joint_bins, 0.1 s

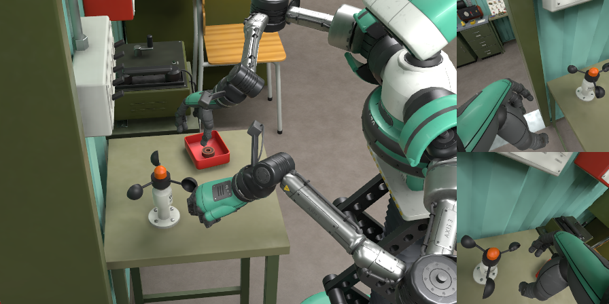R joints 100 38 -94 114 54 -106 125, 502 -134 238, 19 2 -98, 62 -78 10, 56, tips 14 12 125, 24 82 126, 6 82 125, -10 41 66, -21 39 59. L joints 57 62 -45 122 66 -67 59, 487 144 248, -2 -41 -91, -100 2 1, 44, tips 15 -6 124, 15 -87 126, 6 -44 74, -10 -40 66, -21 -40 59. Torso joints 285. Base. Camera 588 1137 1176, -10 -78 -62, -99 14 0

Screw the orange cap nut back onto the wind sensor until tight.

129 131 129 133 130 127 128 148 128 128 128 128 128 128 128 128 128 128 128 128 128 128 128 128 128 128 128 128 128 128 119 128 128 128 128 128 128 128 128 128 128 128 128 128 128 128 128 128 128 128
